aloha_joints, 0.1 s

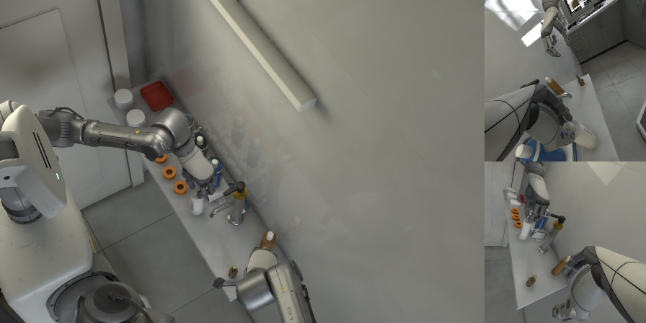R joints 69 76 -93 125 -133 33 -134, 464 -209 182, 0 0 -100, 76 65 0, 60, tips 12 13 134, 26 88 135, 7 89 135, -11 43 71. L joints 15 31 -34 127 47 -80 -13, 473 99 134, 0 0 -100, -35 94 0, 16, tips 16 -33 134, 25 -66 136, 7 -65 136, -11 -43 71. Torso joints 877. Base. Camera 81 -546 1600, 33 39 -86, 85 -53 8
[0.266, 0.541, -0.596, 2.216, 0.821, -1.390, -0.227, 0.16, 0.016, -0.033, 0.134, 0.025, -0.066, 0.136, 0.007, -0.065, 0.136, -0.011, -0.043, 0.071, 1.200, 1.322, -1.619, 2.177, -2.325, 0.569, -2.338, 0.57, 0.012, 0.013, 0.134, 0.026, 0.088, 0.135, 0.007, 0.089, 0.135, -0.011, 0.043, 0.071, 0.877, 0.000, 0.000, 0.000]

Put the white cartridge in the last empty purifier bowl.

[0.266, 0.541, -0.596, 2.217, 0.821, -1.390, -0.226, 0.00, 0.017, -0.037, 0.134, 0.025, -0.060, 0.136, 0.007, -0.059, 0.136, -0.011, -0.043, 0.071, 1.200, 1.322, -1.619, 2.176, -2.325, 0.568, -2.338, 0.58, 0.012, 0.012, 0.134, 0.026, 0.088, 0.135, 0.007, 0.089, 0.135, -0.011, 0.043, 0.071, 0.877, 0.000, 0.000, 0.000]
